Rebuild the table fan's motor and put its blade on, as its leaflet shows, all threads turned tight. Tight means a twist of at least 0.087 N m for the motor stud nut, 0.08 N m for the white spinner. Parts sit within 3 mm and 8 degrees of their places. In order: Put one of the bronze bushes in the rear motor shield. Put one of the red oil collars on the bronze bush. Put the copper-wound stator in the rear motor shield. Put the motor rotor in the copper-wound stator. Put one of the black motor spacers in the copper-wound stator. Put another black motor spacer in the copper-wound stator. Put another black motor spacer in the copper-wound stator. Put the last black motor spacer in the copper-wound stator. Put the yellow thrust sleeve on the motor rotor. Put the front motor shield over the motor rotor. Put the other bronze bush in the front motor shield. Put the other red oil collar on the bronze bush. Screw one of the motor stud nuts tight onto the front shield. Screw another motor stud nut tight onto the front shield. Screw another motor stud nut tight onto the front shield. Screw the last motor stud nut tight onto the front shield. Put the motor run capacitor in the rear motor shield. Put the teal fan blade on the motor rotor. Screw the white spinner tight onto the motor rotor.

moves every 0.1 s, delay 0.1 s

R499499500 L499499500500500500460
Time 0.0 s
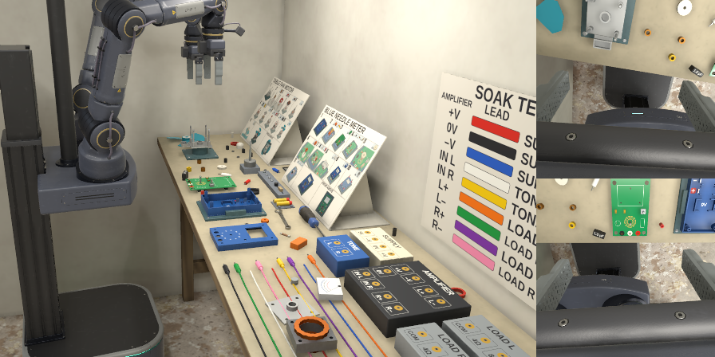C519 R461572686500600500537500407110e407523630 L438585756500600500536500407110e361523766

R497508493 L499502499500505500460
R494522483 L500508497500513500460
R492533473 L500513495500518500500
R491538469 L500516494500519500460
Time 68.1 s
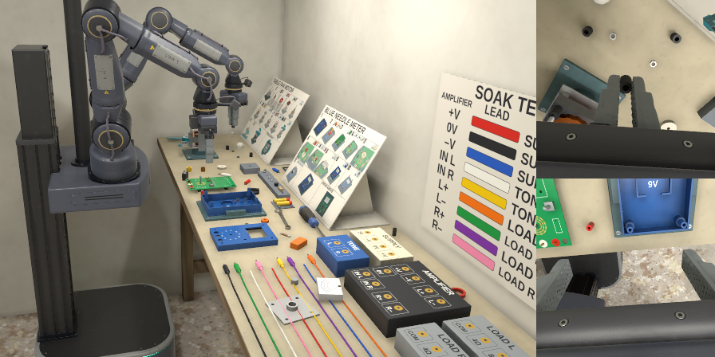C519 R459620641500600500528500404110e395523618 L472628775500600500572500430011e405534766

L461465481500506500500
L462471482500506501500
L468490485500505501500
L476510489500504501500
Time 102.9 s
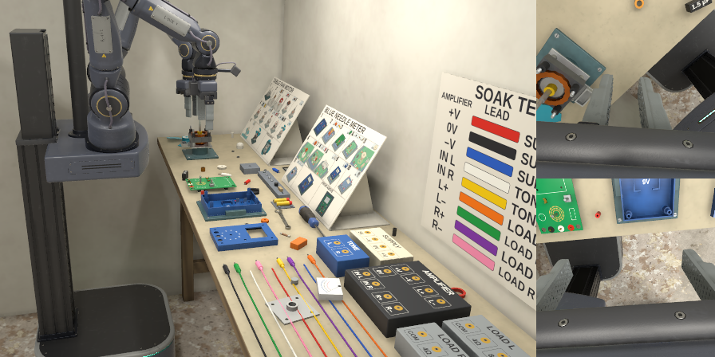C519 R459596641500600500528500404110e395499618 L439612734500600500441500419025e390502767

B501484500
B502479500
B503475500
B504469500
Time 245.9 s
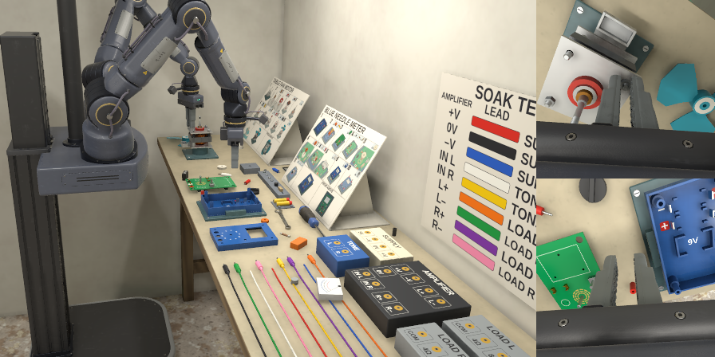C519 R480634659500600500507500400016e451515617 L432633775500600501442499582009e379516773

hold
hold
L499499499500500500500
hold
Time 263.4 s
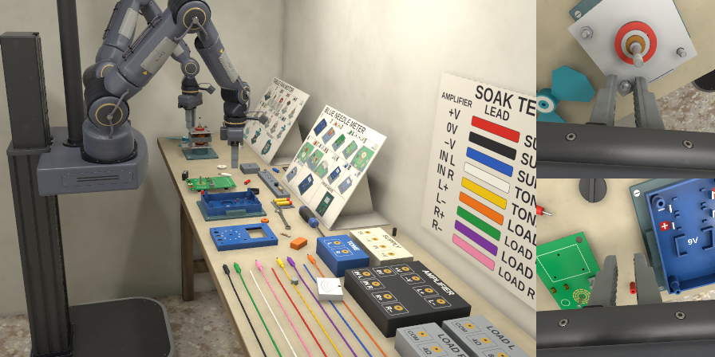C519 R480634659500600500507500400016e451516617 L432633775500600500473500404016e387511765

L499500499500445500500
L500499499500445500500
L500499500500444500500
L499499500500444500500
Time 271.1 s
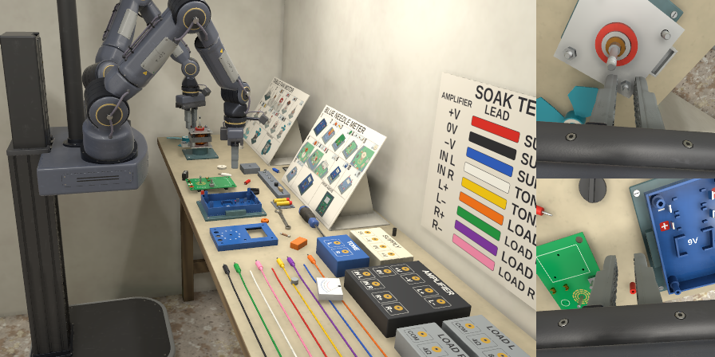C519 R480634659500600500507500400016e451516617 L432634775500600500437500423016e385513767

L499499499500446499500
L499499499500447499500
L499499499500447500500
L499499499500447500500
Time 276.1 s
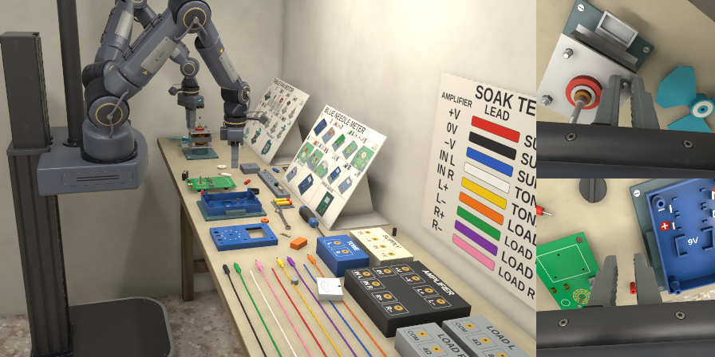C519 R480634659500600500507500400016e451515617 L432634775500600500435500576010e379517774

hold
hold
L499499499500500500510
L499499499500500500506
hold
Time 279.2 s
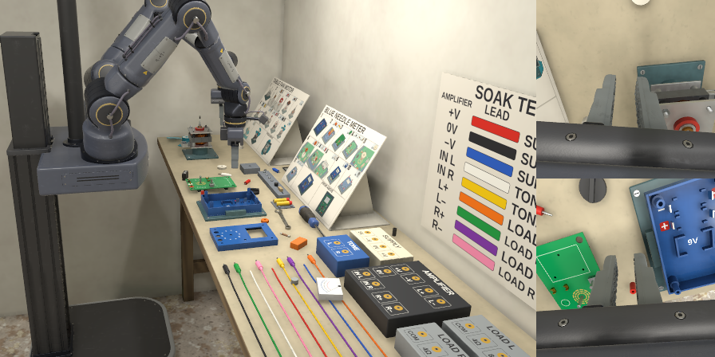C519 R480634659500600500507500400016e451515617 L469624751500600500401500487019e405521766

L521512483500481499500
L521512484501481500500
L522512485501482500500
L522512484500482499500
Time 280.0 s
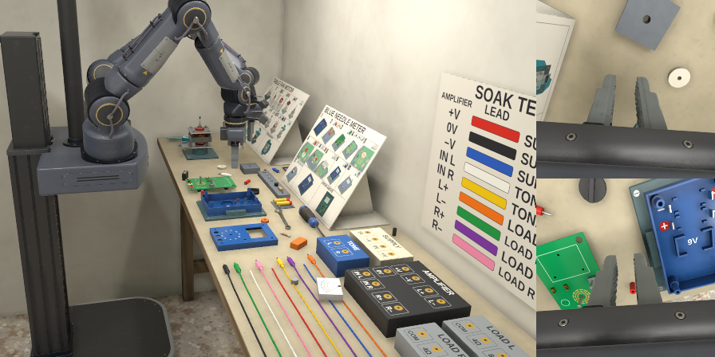C519 R480634659500600500507500400016e451515617 L489636737500600500423500436019e426532755

L521512484500481499500
L520511485500482500500
L519511485500482500500
L517510487500481499500
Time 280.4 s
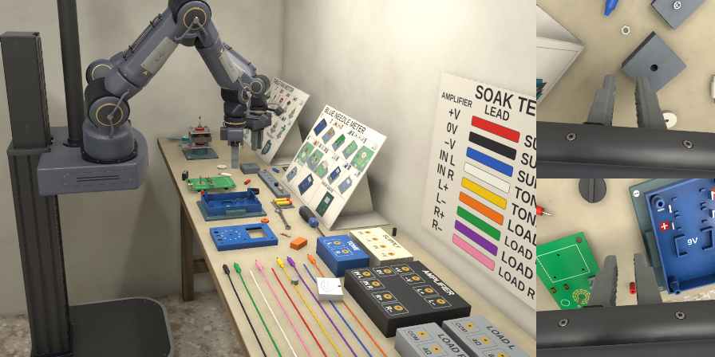C519 R480634659500600500507500400016e451515617 L498641731499600500444500417019e434538748

L514508489500481499500
L511505492500482499500
L508503494500483500500
L504501497500489500500
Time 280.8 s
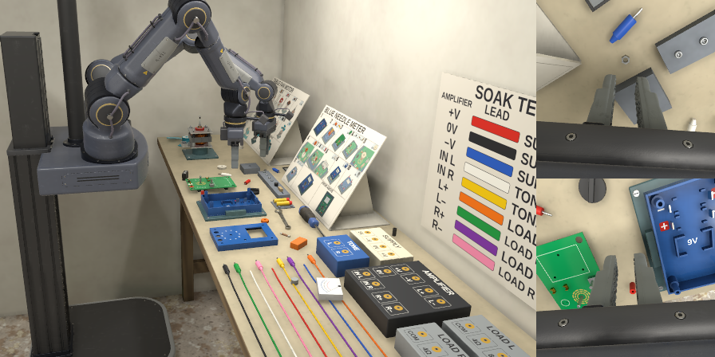C519 R480634659500600500507500400016e451515617 L505645727500600500470500405019e439544742

L500501499
hold
hold
hold
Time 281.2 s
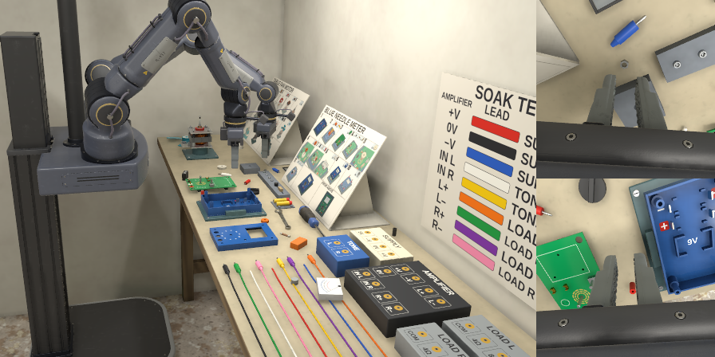C519 R480634659500600500507500400016e451515617 L505645726500600500476500403019e440545740

hold
hold
hold
L499499501
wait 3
L499510500
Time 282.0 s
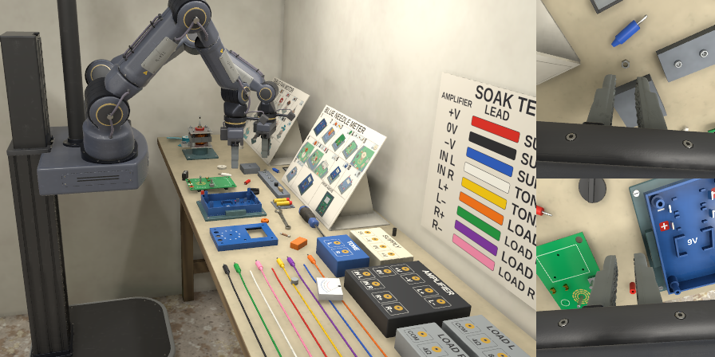C519 R480634659500600500507500400016e451515617 L505645727500600500476500403019e440545741

L499520500
L500524500500499500500
L500522500
L499518500
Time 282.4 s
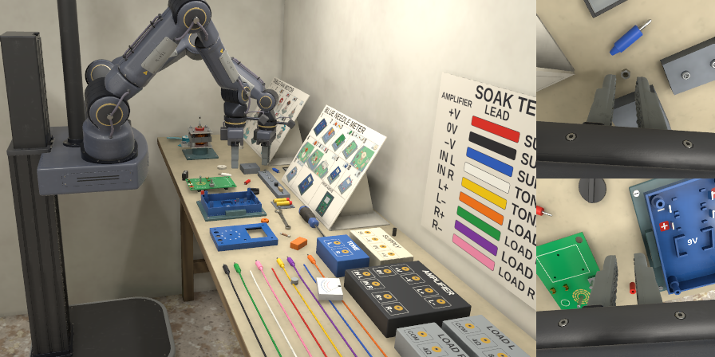C519 R480634659500600500507500400016e451515617 L506654727500600500476500403019e442549740

L499513500
L499508500
hold
hold
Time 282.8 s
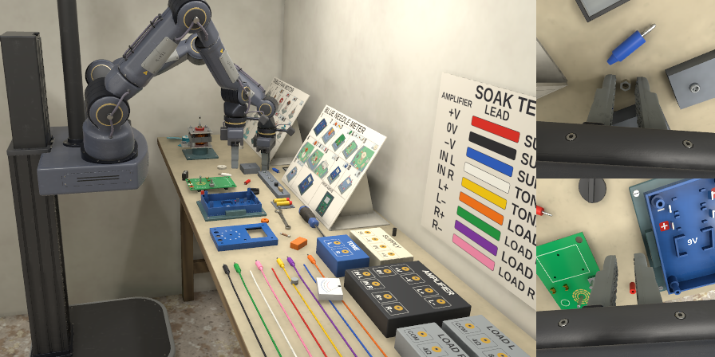C519 R480634659500600500507500400016e451515617 L506659727500600500476500403019e444553740

L499499500500500500481
hold
hold
hold
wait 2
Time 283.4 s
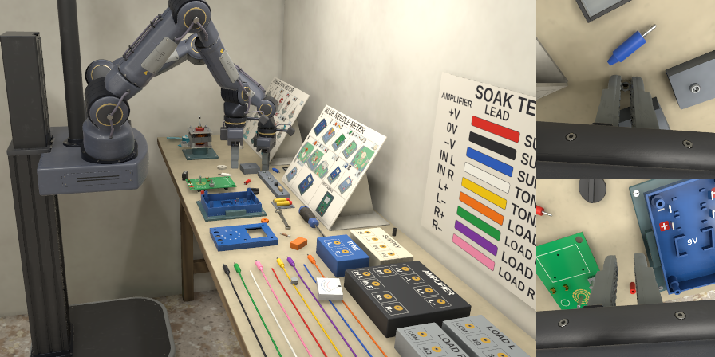C519 R480634659500600500507500400016e451515617 L506659727500600500476500403009e444554740

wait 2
L498481500
L497463501500499500500
L491456504500495500500
L483461508500490500500e482468510
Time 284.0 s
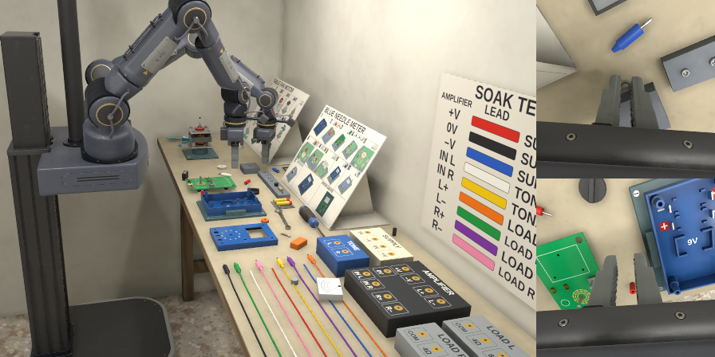C519 R480634659500600500507500400016e451515617 L505649727500600500478500402009e442548740

L475467513500485500500e478467513
L468475516500482500500
L465481517500481500500
L464483519500481500500
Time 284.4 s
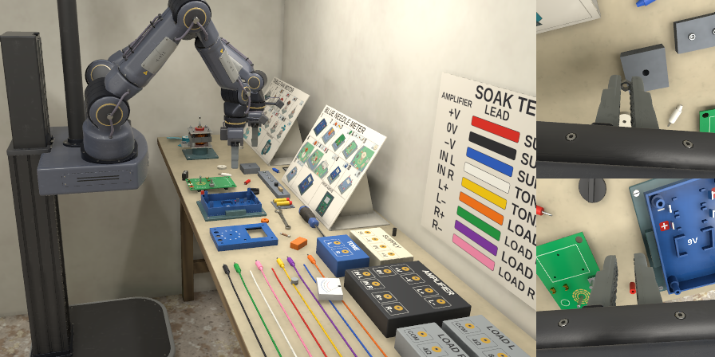C519 R480634659500600500507500400016e451515617 L493636733501600500501500400009e432533744

L465484519500482501500
L464484519500481501500
L464484518500482500500
L464484518500482500500
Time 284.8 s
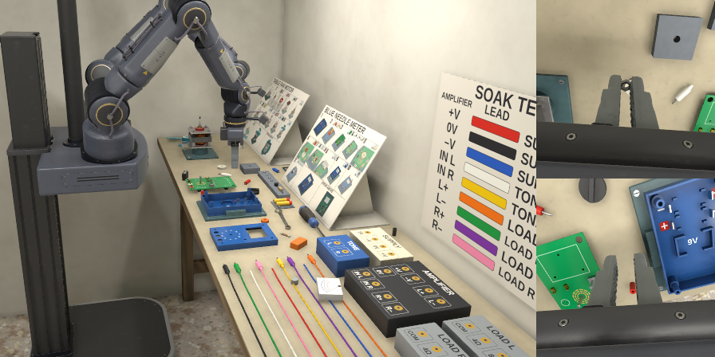C519 R480634659500600500507500400016e451515617 L478629741500600500529500404009e420521748

L463484518500481500500
L465484517500481500500
L464483518500481501500
L464484518500482501500
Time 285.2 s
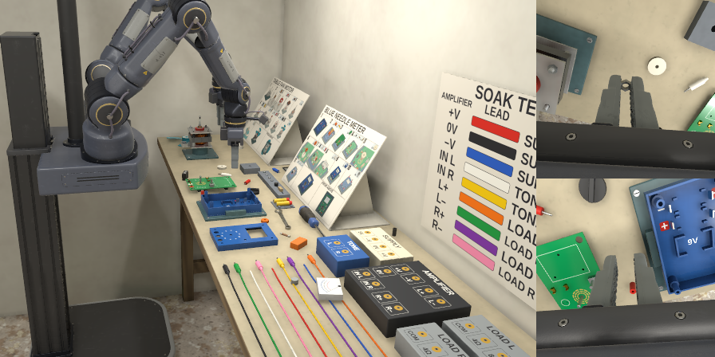C519 R480634659500600500507500400016e451515617 L462622748501600500555500417009e406511749

L464484518500482500500
L465485518500482500500
L465488518500481501500
L466494517500482501500
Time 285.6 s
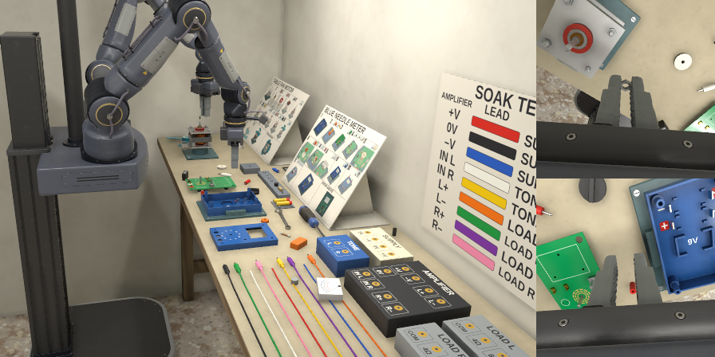C519 R480634659500600500507500400016e451515617 L447616756501600500576500435009e391504750

L474508513500486500500
L483521508500490500500
L491525504500494500500
L496522501
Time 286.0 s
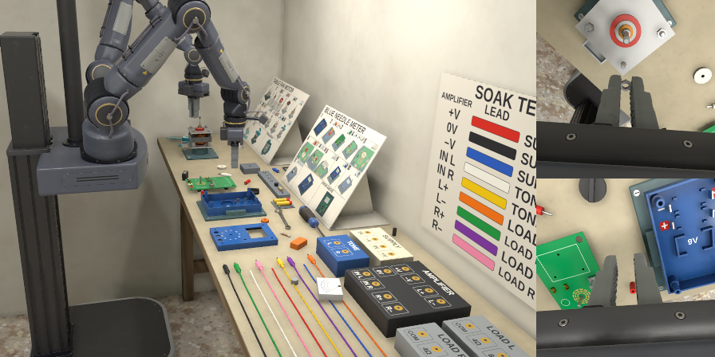C519 R480634659500600500507500400016e451516617 L437621761500600500587500452009e386503750

L498513500
L499505500
hold
hold
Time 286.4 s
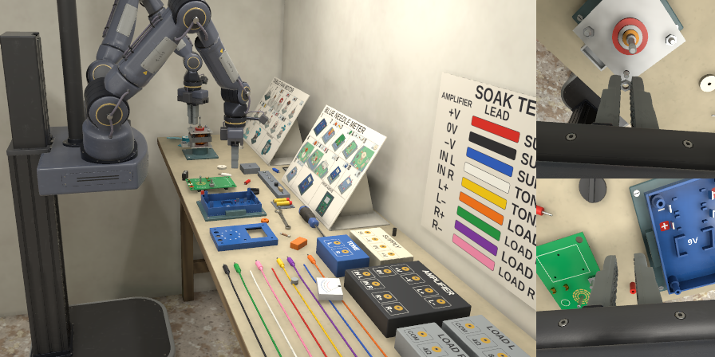C519 R480634659500600500507500400016e451515617 L436626761500600500588500452009e390505752

L500499499
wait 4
L500499499
hold
hold
L499500499
hold
L499504500
L499511500
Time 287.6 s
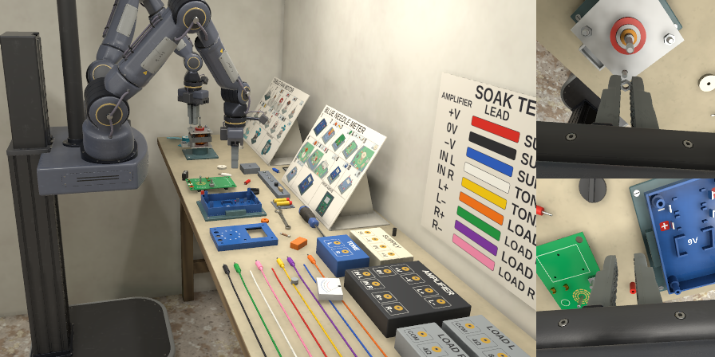C519 R480634659500600500507500400016e451515617 L437626761500600500588500452009e390505752

L499514500
L499512499
L499508499
L499505500
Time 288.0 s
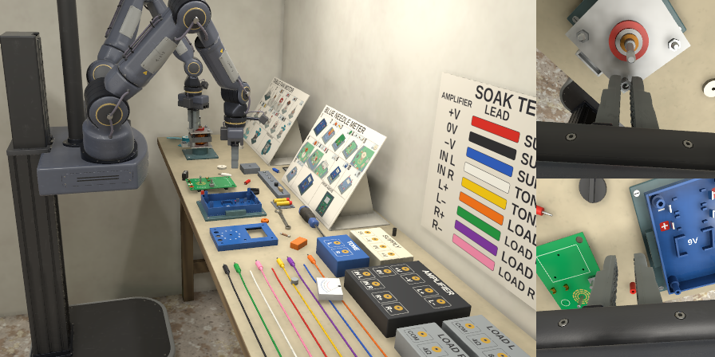C519 R480634659500600500507500400016e451515617 L437631761500600500588500452009e395507753

L500502500
hold
hold
L500501500501523500500
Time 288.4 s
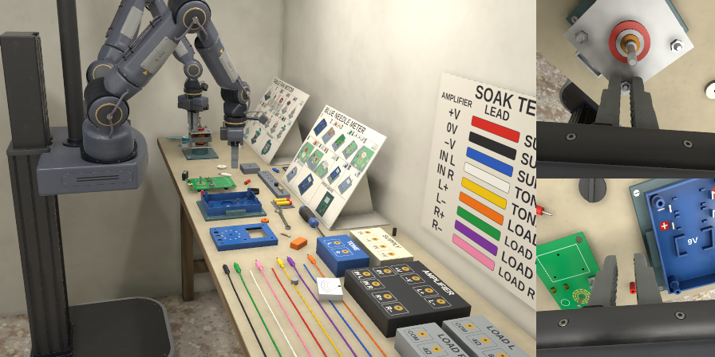C519 R480634659500600500507500400016e451515617 L437633761500600500588500452009e396507753

L499501500501546500500
L499501500500555500500
L499501500500557500500
L499500500500556500500
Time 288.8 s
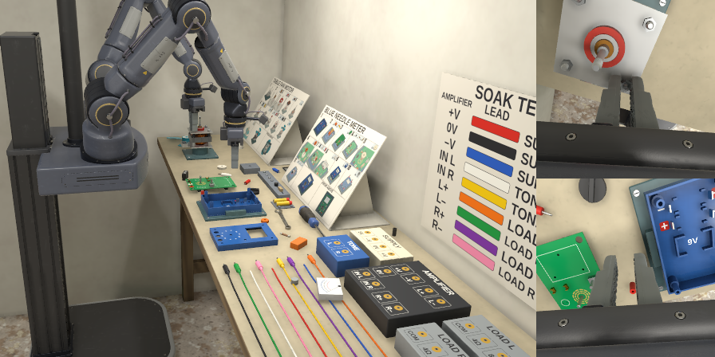C519 R480634659500600500507500400016e451516617 L437633761500600500541500409009e394508756

L499500500500556500500
L499500500500557500500
L499500500500556500500
L499500500500556500500
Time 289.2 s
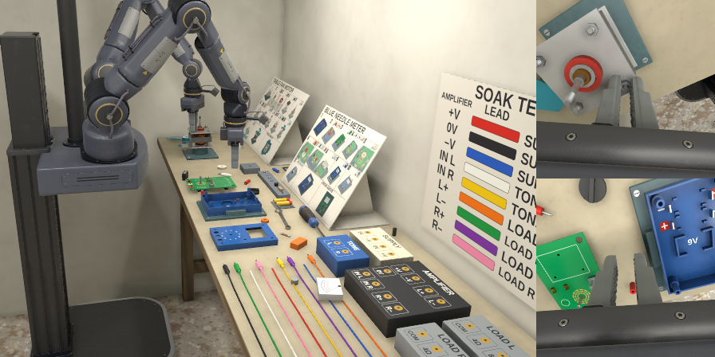C519 R480634659500600500507500400016e451516617 L437633761500600500460500408009e391510761

L499500500500556500500e494508514
L499500500501555500500
L499500500501555500500
L500500500500555500500
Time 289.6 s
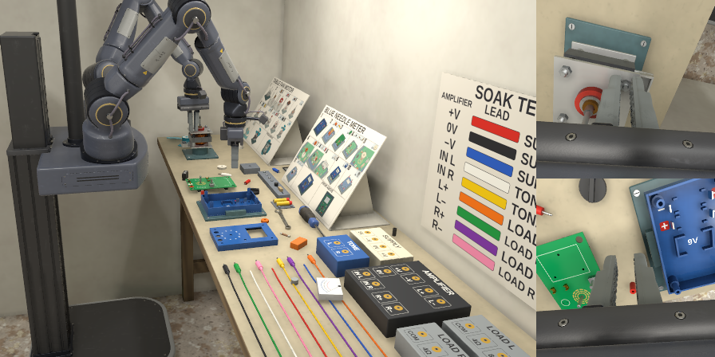C519 R480634659500600500507500400016e451515617 L437633761500600500405500468009e388513766

L500500500500556500500
L500500500500556500500
L500500500500556500500
L500500500500555500500
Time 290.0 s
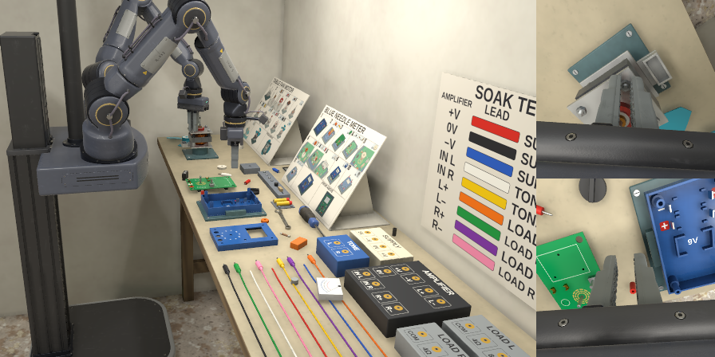C519 R480634659500600500507500400016e451515617 L436633761500600500413500549009e386515770

L500500500500555500500
L500500500500555499500
L500500500500551499510
L500499500500531500507
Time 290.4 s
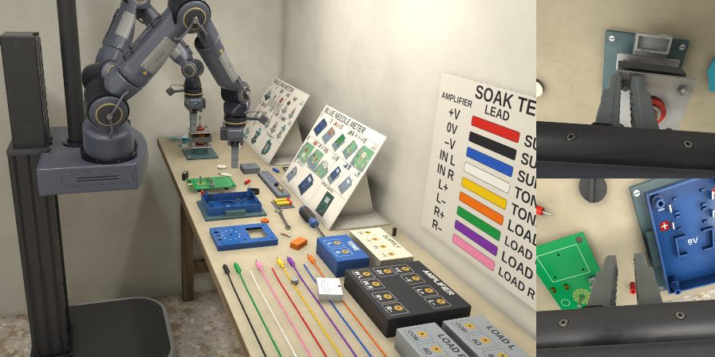C519 R480634659500600500507500400016e451516617 L436633761500600500477500597009e383518774

L500499500500511500500
hold
hold
hold
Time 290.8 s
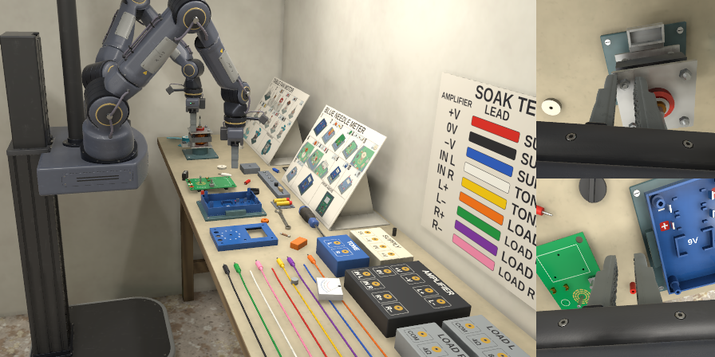C519 R480634659500600500507500400016e451516617 L437633761500600500496500600016e382519776

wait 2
L499500499500477500500
L499500499500454500500e504496495
L499499499500446500500
L499499499500444500500
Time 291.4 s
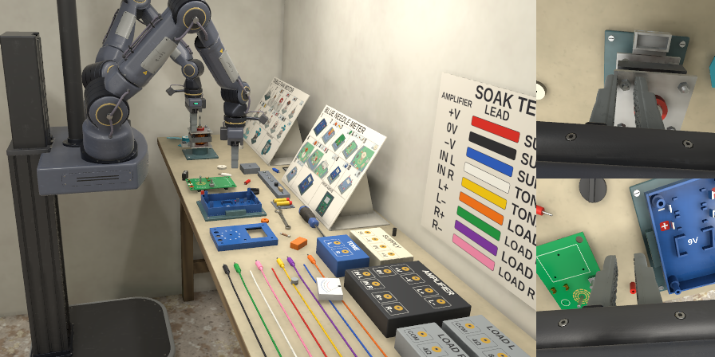C519 R480634659500600500507500400016e451515617 L437633761500600500463500593016e383518774

L500499499501444500500
L500499499501445500500
L499499500500444499500
L498499500500444499500
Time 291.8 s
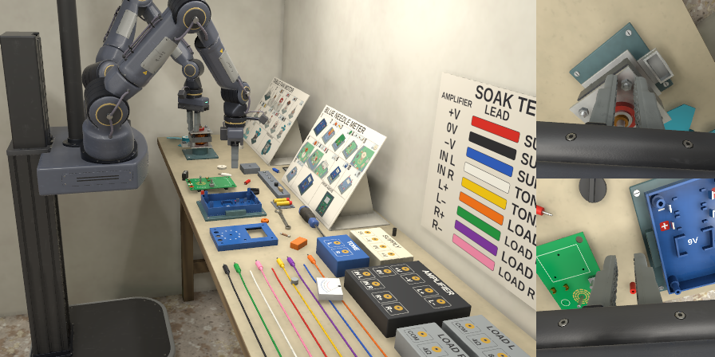C519 R480634659500600500507500400016e451515617 L437633761500600500406500535016e386515770

L499499499500445500500
L500500499500445500500
L500500499500444500500
L499499499500445500500
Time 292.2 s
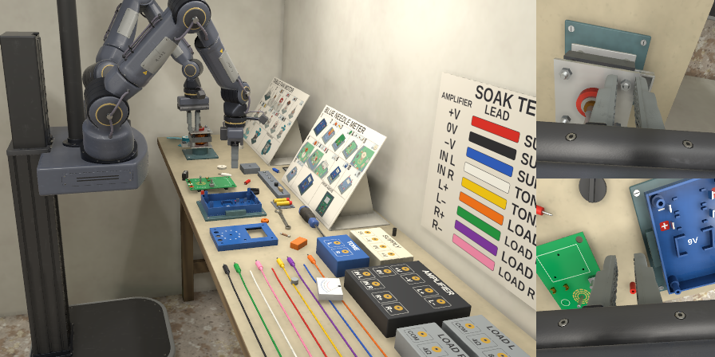C519 R480634659500600500507500400016e451515617 L437633761500600500412500453016e388512766

L499499500500445500500
L499499500500444500500e506497492
L499499499500444500500
L499499499500444500500
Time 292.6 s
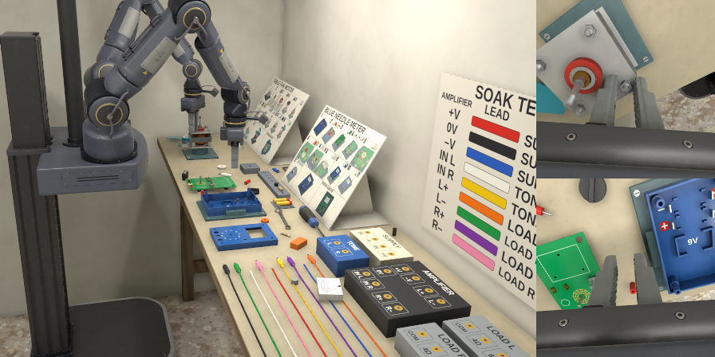C519 R480634659500600500507500400016e451515617 L437633761500600500475500403016e391510761

L499500499500445500500
L499500499500445500500
L499499499500444500500
L499499500500444500500
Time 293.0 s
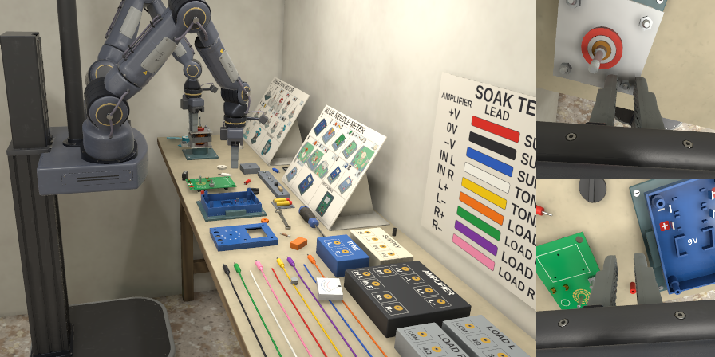C519 R480634659500600500507500400016e451515617 L437633761500600500555500417016e394508756

L499499500500446500500
L499499499500446500500
L500500499501445500500
L499500500501445500500e508499488
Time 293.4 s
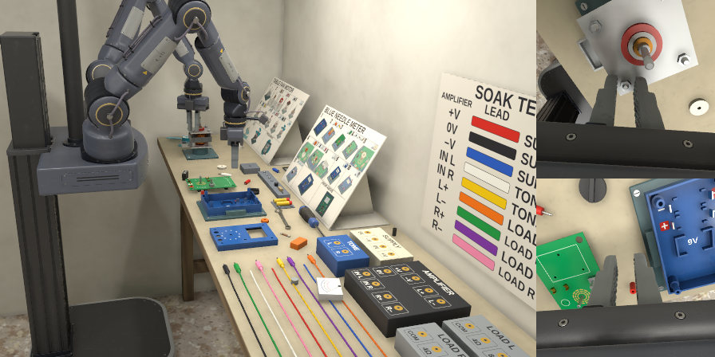C519 R480634659500600500507500400016e451515617 L437633761500600500599500486016e397507751

L499499500500444500500
L499499500500445499500
L499499499500444499500
L499500499500445500500
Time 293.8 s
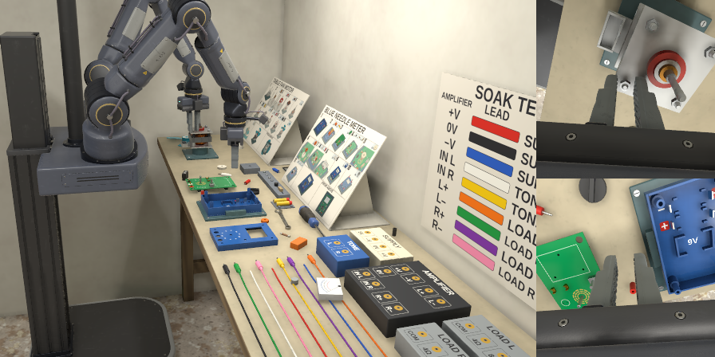C519 R480634659500600500507500400016e451516617 L437633761500600500577500564016e401506745

L499500499500446500500
L500499499501448500500
L499499500500467500500
hold
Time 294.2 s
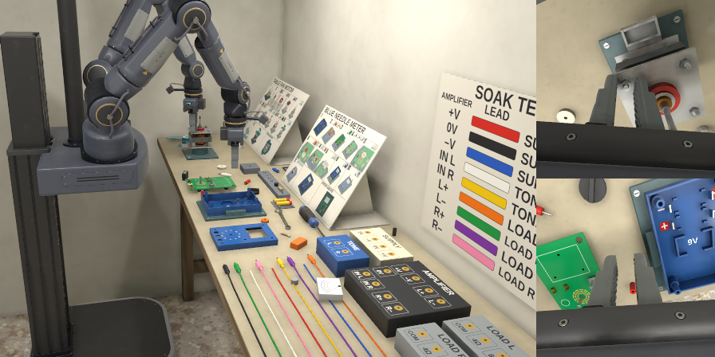C519 R480634659500600500507500400016e451516617 L437633761500600500506500600016e406506737

hold
L499499500501501500484
hold
L499500499500500500500
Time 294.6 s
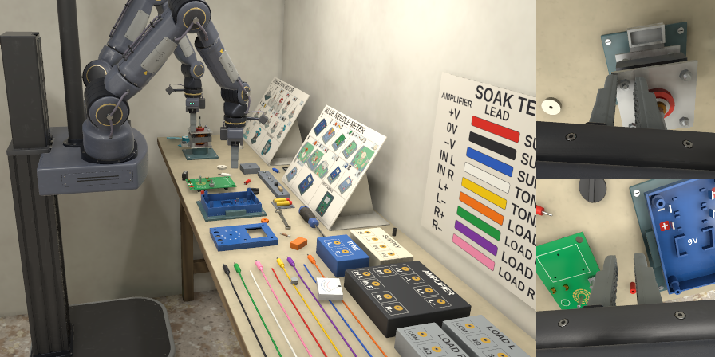C519 R480634659500600500507500400016e451516617 L437633761500600500496500600016e406506736

hold
hold
hold
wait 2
L499500499500523500500
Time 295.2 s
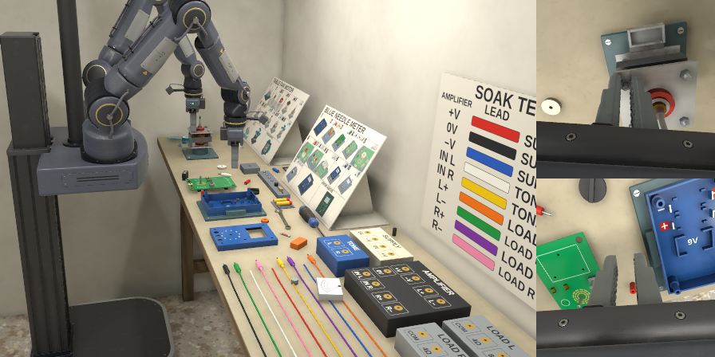C519 R480634659500600500507500400016e451516617 L437633761500600500496500600009e406506736

L499500499500547500500
L499500499500556500500
L499500500500556500500
L499500500500555500500
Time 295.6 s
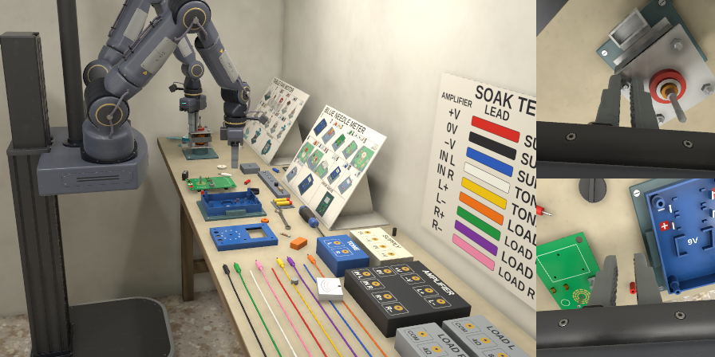C519 R480634659500600500507500400016e451516617 L437633761500600501557499582009e403506741

L499500500500556500500
L499500500500555501500e491503520
L499500500500555501500
L499500500499554500500
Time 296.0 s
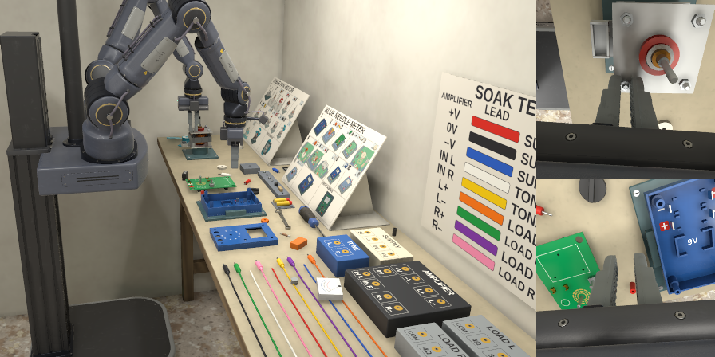C519 R480634659500600500507500400016e451515617 L437633761500600501599500511009e399506748

L500500500499554500500
L500500500500555500500
L500500500500555500500
L500500500500555500500
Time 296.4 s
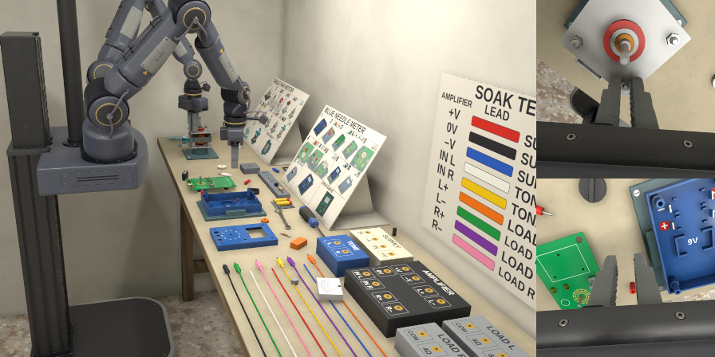C519 R480634659500600500507500400016e451515617 L436633761500600500575500434009e395508755

L500500500500556500500
L500500500500556500500
L500500500500555500500
L500500500500556499500
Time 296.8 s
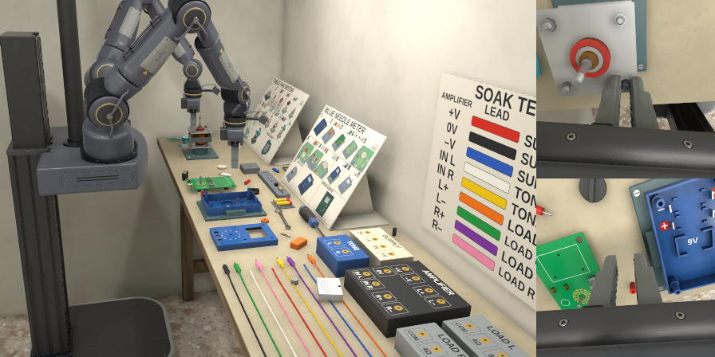C519 R480634659500600500507500400016e451515617 L436633761499600500501500400009e392510760

L500500500500555499500
L500500500500554500500
L500500500500555500500
L500500499500556500500
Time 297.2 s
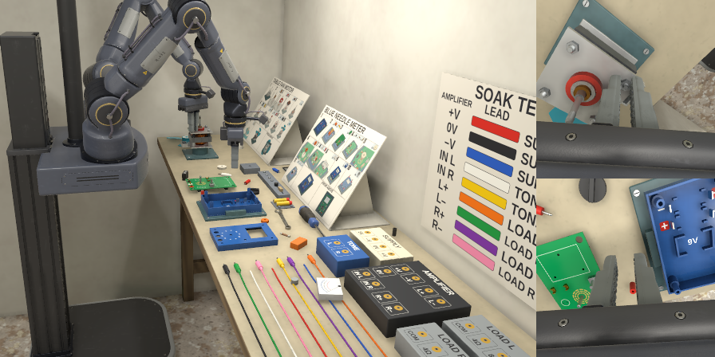C519 R480634659500600500507500400016e451515617 L436633761500600500427500432009e389512764

L500500499500555500500
L500500499500556500500
L500500499500555499500
L500500499500555500500
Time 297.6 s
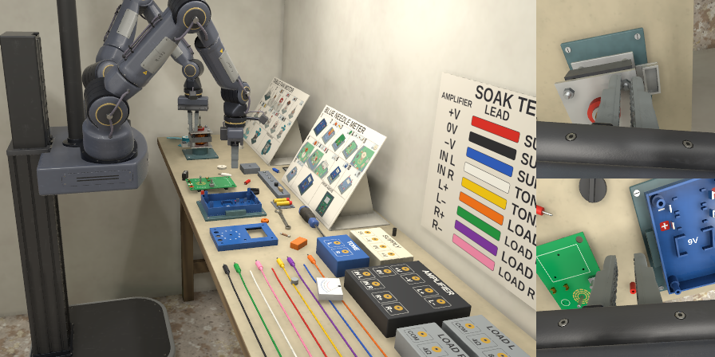C519 R480634659500600500507500400016e451515617 L436633761500600501400500509009e387514768

L500500500500556500500
L499500500499555500500e493509513
L499499500500555500500
L499499500500556500500
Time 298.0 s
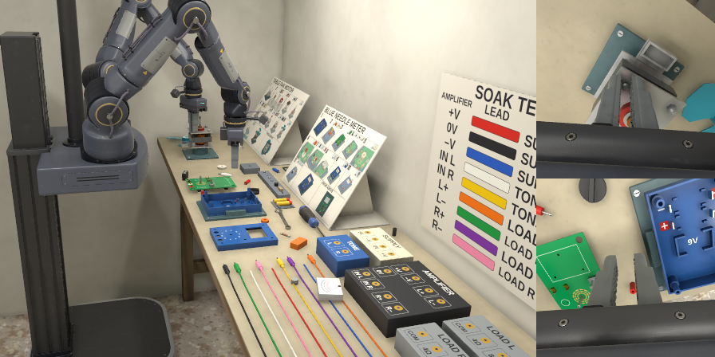C519 R480634659500600500507500400016e451515617 L437633761500600500439500580009e384517773

L500499499500553500510
L500499500500533500507
L500499500500512500500
hold
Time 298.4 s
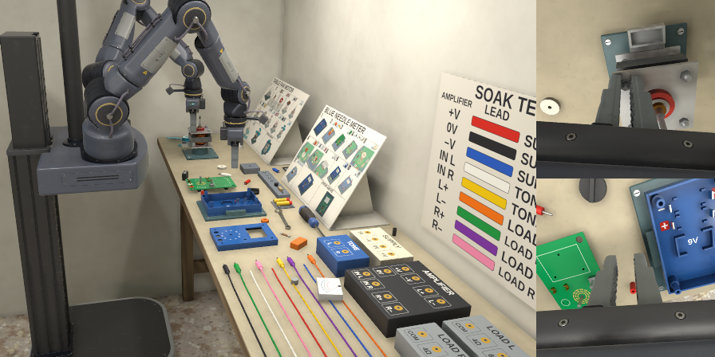C519 R480634659500600500507500400016e451515617 L437633761500600500496500600009e382520776

hold
L498500499
hold
hold
